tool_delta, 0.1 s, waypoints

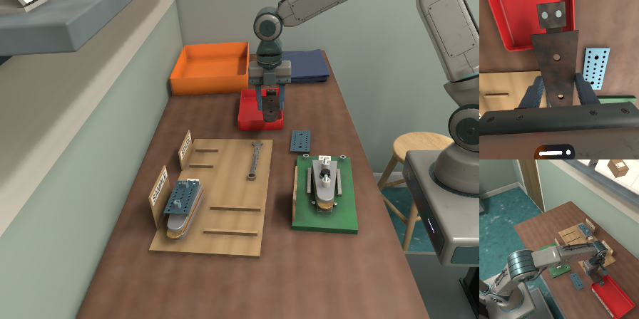R 52 507 977, 0 100 -1, 100 0 -8, 49. Base. Camera 617, -4 58 82, 100 7 0

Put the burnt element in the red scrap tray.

R598476500501501499496 B500500500
